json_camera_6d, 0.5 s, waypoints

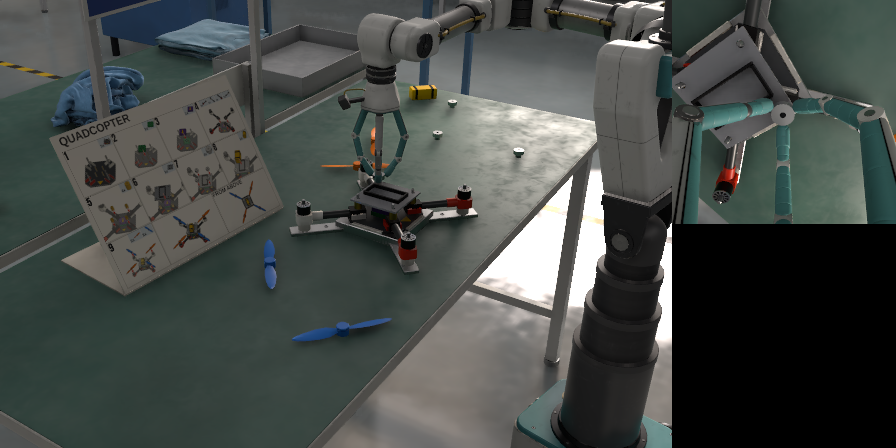R 89 -107 1685, 0 87 49, 8 -48 87, 24, tips 0 -20 199, 15 8 199, -16 8 199. Base. Camera 817, 0 -87 -49
{"arm": {"position": [0.089, -0.107, 1.685], "rotation": [-0.997, -0.035, 0.072, 0.080, -0.485, 0.871], "gripper": 0.024, "thumb": [0.000, -0.020, 0.199], "index": [0.015, 0.008, 0.199], "middle": [-0.016, 0.008, 0.199]}, "base": [0.000, 0.000, 0.000]}

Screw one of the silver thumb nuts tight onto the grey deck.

{"arm": {"position": [0.090, -0.107, 1.684], "rotation": [-0.380, 0.449, -0.808, -0.925, -0.181, 0.335], "gripper": 0.030, "thumb": [0.000, -0.022, 0.199], "index": [0.018, 0.010, 0.199], "middle": [-0.019, 0.010, 0.199]}, "base": [0.000, 0.000, 0.000]}
